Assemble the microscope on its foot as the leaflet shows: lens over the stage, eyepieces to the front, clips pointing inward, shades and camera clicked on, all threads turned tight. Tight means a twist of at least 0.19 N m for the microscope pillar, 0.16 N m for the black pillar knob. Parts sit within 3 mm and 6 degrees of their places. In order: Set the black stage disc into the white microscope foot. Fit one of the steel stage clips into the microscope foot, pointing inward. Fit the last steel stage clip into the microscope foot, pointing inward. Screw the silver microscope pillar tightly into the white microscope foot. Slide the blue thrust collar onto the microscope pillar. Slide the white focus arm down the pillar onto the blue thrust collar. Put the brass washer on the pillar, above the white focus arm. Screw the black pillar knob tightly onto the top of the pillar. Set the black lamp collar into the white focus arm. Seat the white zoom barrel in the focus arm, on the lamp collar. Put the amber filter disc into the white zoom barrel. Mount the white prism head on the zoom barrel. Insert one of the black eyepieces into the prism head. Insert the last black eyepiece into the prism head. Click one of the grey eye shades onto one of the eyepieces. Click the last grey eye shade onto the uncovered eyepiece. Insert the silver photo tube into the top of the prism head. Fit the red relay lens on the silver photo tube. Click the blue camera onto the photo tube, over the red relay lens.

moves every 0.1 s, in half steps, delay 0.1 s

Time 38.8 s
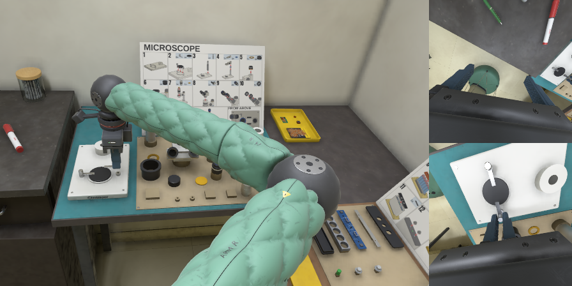C536 R451659434500600500484500599011e547595352 L357609402500600500590500543110e249589347

R501500498500500502500
hold
R501498498
hold
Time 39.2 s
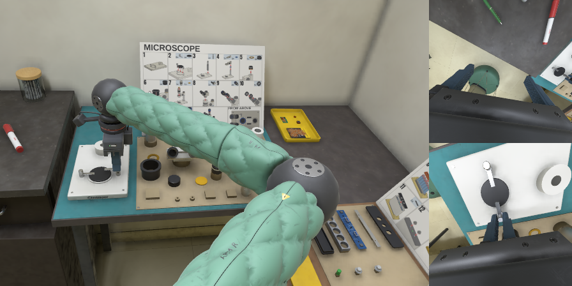C536 R451660434499600500484500599011e547595352 L357609401500600500590500543110e249589347

hold
R503498497
hold
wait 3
R502498500
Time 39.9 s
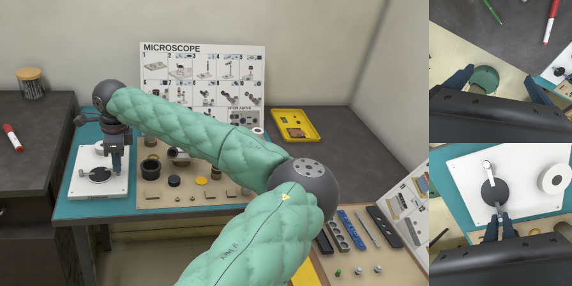C536 R451660434499600500484500599011e547595352 L357609402500600500590500543110e249589347

hold
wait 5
R501498496500498500500
R503502495498496500500
R503504495
